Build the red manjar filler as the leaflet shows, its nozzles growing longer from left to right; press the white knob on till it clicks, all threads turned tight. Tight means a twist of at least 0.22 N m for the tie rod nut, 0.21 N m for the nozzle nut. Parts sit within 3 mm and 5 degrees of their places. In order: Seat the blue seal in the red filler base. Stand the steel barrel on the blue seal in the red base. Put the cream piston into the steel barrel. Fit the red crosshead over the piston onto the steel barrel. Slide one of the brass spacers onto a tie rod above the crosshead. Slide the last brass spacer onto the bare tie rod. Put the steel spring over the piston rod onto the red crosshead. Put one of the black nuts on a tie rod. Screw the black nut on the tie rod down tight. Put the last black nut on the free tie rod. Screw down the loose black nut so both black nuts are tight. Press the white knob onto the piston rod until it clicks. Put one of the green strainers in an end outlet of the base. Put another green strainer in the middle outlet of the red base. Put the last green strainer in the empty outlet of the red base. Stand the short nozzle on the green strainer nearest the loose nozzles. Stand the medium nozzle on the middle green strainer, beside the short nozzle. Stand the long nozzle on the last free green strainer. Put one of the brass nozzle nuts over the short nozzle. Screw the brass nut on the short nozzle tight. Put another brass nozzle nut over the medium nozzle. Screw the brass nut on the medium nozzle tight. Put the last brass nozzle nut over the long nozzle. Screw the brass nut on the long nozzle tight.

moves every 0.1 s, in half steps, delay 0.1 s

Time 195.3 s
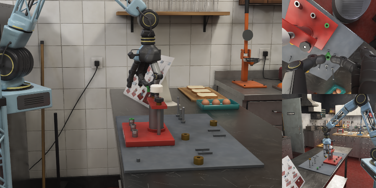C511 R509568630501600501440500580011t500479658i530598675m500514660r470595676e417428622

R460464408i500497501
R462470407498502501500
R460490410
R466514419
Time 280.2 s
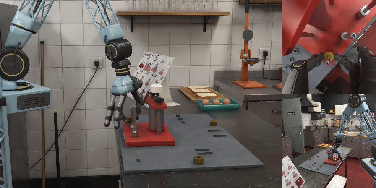C511 R492597615517598498422512438025t500476674i530595676m500524677r470604673e424431644

Rt500499500
Rt500499500
Rt500496500i500505497m500501500r500504498
Rt500495500m500502499
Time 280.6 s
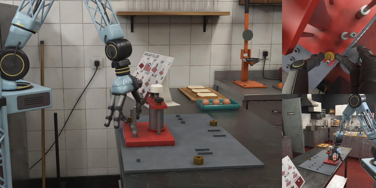C511 R492597616517598498422512439030t500474675i530595676m500527678r470601675e423431644

Rt500497500i500505498
hold
Ri500502499r500502499
Rt500499501i500512492m500501501r500510493
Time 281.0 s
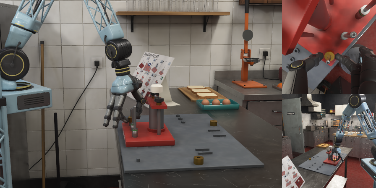C511 R492597616517598498422512439035t500470675i530601674m500529677r470606671e423431644

Rt500498501i500515490r500511492
R499500498500496500500i500516489m500501501r500512491
R499500498500490500500t500498500i500512491r500509493
R499500498500480500500i500509493r500509493
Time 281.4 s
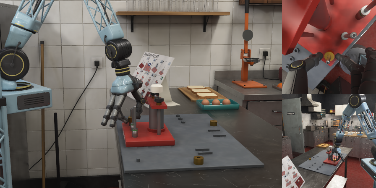C511 R492597615517598498423512437038t500469676i530616664m500530678r470616664e423431643

R500498500501472502500t500499500i500507495
R499498498501466502500r500504496
R499500498500464500500i500502498
R499500498500464500500r500504496
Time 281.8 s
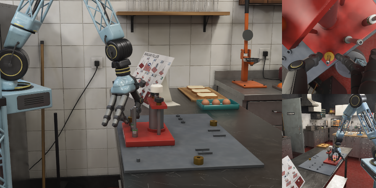C511 R492597615517599502438512422039t500468675i530624657m500530678r470621660e423431639

R499498498500468500500r500503497
R500498500500478500500
R499500498502486499500
Rr500503497
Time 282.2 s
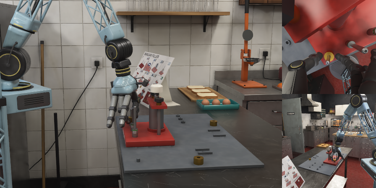C511 R492597615516599505455512411039t500468675i530624657m500530678r470620661e423430634

R499500498500498500500
R501500502r500503497
Rr500503497
Rr500503497
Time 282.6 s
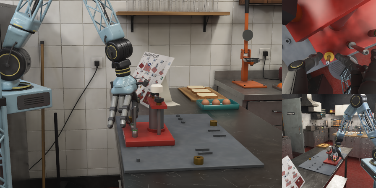C511 R492597615516599506457512410039t500468675i530625657m500530678r470619662e423430633

Rr500506494
Rt500501500m500499500
Rt500504500m500495500
hold
Rt500504500m500495500
Rt500504500m500495500
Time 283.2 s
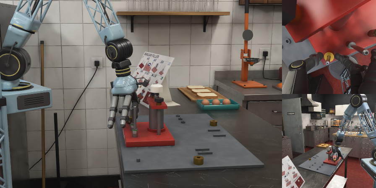C511 R492597615516599506457512411033t500470675i530625657m500527678r470619662e423430633

Rt500504500m500501500
Rt500504501m500501500
Rt500510497i500497503m500482494r500504496
Rt500521491i500495505m500463483r500501499
Rt500530485i500493506m500451473r500497502
R498500501500502500500i500492506r500495504
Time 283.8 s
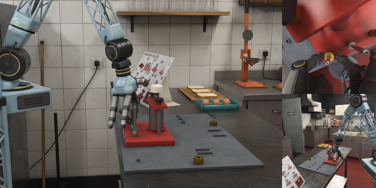C511 R492597615516599506457512410026t500475676i530623659m500524678r470618663e423430633

R498498501500508500500t500530486i500492506m500453474r500495504
R501498502500518500500i500492506r500497502
R501500502502524499500i500492505r500498501
R501500502501528497500i500492505r500498501
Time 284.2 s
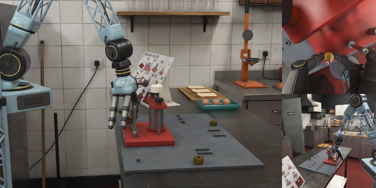C511 R492597615516599504452512413025t500476675i530614666m500524677r470610669e423430635

R501500502500530500500i500492505r500497502
R503500501500530500500i500492505r500495503
R504500499500526500500i500492505
R504500499502522499500
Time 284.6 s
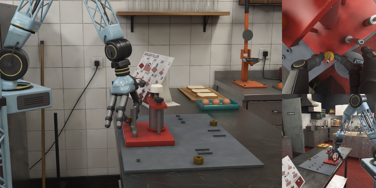C511 R491597616517599501436512424024t500476675i530604672m500523677r470607671e423431639

R504500499501516497500r500497501
R505500496
Rr500497502
R505500496500502500500r500495502
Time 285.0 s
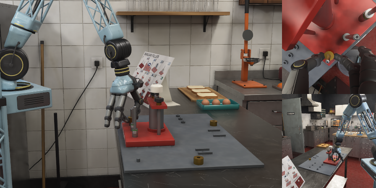C511 R491597616517598499428512431024t500476675i530598675m500523677r470602673e423431641

hold
Rr500498501
Rt500523490m500463483r500499500
Rt500508497m500487496r500501500
Rt500499500m500500501
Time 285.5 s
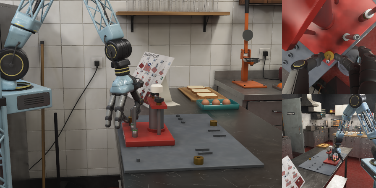C511 R491597616517599499428512431024t500476675i530598675m500523677r470597675e423431642

Rm500501500
hold
R502500499t500499500
Rt500497500m500502500
Rt500493500i500509495m500506500r500509495
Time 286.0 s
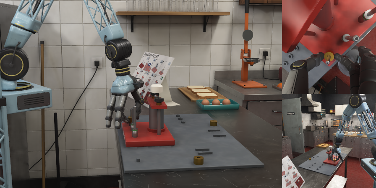C511 R492597615517598499428512432029t500473675i530598675m500526678r470598675e423431642

Rt500492500i500515491m500507500r500515491
Rt500495500i500519487m500505500r500520487
Ri500516488m500502500r500517488
Ri500511491r500511491
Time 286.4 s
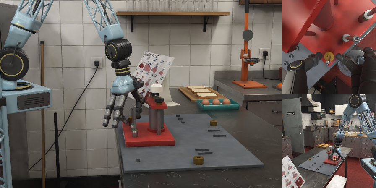C511 R492597615517598499428512432043t500466675i530614666m500532678r470615665e423431641

Ri500508493r500506494
Rr500504496
R500498500
R500486500i500502499r500505496
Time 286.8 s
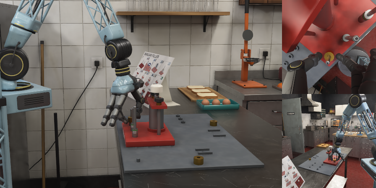C511 R492597615517598499428512432043t500466675i530623658m500532678r470619662e423431641

R500470500
R500444500r500505496e449478501
R498420501
R497402499
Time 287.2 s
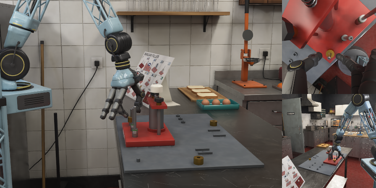C511 R492588615518598499428512432043t500466675i530625657m500532678r470623658e417428642

R498394501
R502392499
R502390499
R507392502
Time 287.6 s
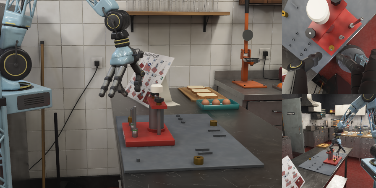C511 R492566615518598499428513432043t500466675i530625657m500532678r470625657e398422639

R518398504
R548418511499498504500
R578444518500496506500
R595480524500496506500
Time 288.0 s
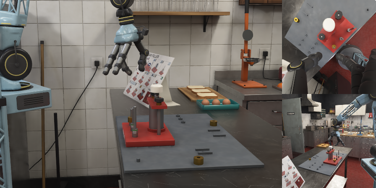C511 R498546616517599499428512432043t500466675i530625657m500532678r470625657e387419634

R600508525500496506500
R600520525500496506500
R604524525499496504500
R606526525499496504500
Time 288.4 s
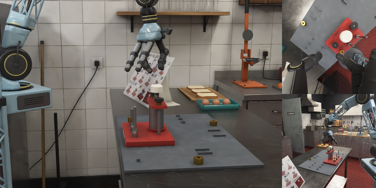C511 R520547621511599499429507430043t500466675i530625657m500532678r470625657e408425646

R606526525501496504500
R606526525501496504500
R605526523501496504500
R604524525501496504500
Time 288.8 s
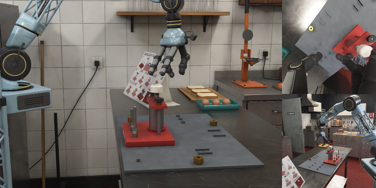C511 R542552626507600500431504428043t500466675i530625657m500532678r470625657e431437654

R606526525499496504500
R603528524
R601530524501496502500
R591542519501496504500
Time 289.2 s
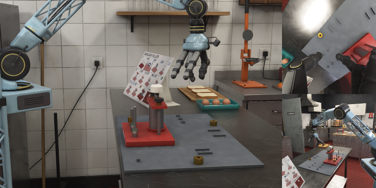C511 R564558632503600499433501426043t500466675i530625657m500532678r470625657e452453657

R580560517
R558576514501498502500
R537584508
R518590504
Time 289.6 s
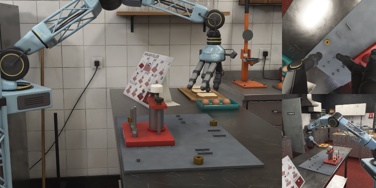C511 R579571635499600499435499424043t500466675i530625657m500532678r470625657e468471656

R506592500
R499588498
R498582501
R498566501
